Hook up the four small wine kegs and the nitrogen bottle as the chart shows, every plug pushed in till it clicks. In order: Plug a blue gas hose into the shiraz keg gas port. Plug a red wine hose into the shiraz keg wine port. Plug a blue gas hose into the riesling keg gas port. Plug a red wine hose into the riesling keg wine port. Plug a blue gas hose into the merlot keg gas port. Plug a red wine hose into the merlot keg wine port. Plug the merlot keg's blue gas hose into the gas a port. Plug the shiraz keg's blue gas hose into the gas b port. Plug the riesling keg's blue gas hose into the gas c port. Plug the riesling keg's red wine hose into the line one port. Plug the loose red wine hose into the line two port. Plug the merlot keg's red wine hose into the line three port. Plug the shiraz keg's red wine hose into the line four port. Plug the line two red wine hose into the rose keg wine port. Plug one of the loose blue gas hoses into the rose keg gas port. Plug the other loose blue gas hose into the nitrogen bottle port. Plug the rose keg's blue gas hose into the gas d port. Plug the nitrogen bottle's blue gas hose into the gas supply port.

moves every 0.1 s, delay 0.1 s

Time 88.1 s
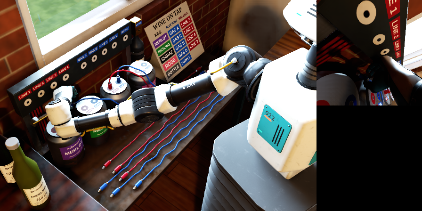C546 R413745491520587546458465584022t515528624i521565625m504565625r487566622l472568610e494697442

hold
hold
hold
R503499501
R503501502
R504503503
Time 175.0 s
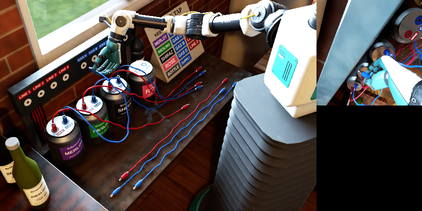C546 R437724518436534431523594525008t516536624i521560626m504557626r487553622l472554609e541691545

hold
hold
hold
hold
hold
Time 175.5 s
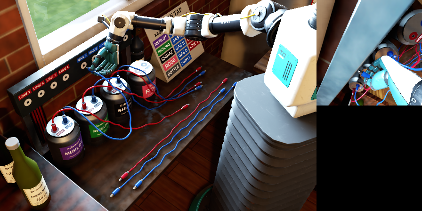C546 R437724518436534431522594526008t516536624i521560626m504557626r487553622l472554609e542691545

R502497500
hold
hold
hold
hold
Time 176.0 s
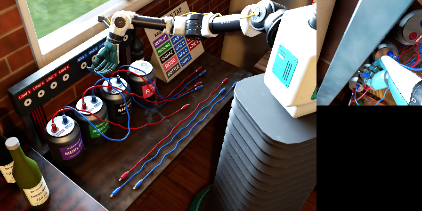C546 R437724518436534431522594526008t516536624i521560626m504557626r487553622l472554609e542691545

hold
R498497499505501499500
R495497501509502497500
R494496502508502498500
R495498503
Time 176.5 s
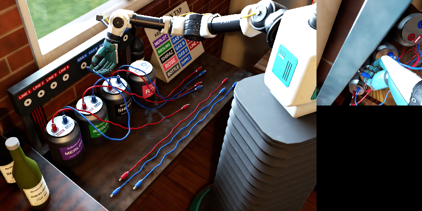C546 R436724519435541436525591533008t516536624i521560626m504557626r487553622l472554609e539691543

R496498504
R496498504
R496498504
R496498503
hold
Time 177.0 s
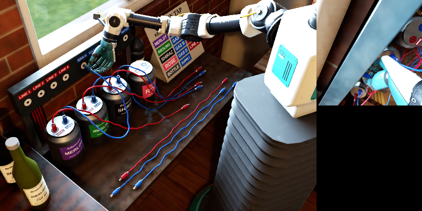C546 R433724521435541436525591533008t516536624i521560626m504557626r487553622l472554609e537689541

hold
hold
R498498503500501499500t503532485i499479492m501489495l500499500
R496498504499501499500t504537481i499477490m501488494
R494497505499501498500t505538480i498476490
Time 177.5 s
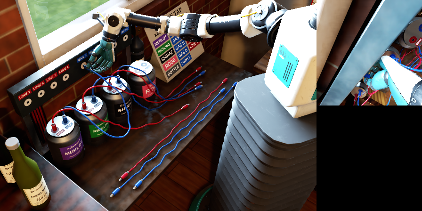C546 R432724521436542436526591533008t515536624i523560626m504558626r487554622l472553609e536689540

R495497504498501498500m500487494r501493497
Rt505539480
hold
R496495503
hold
hold
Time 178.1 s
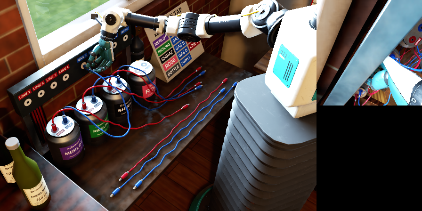C546 R432724522437542435529591530007t514536624i528558626m502558626r487554623l472553609e534688539

R495495504500501501500
R493495505499501500500
R492495505499501499500
R492495505499501499500
R493495505
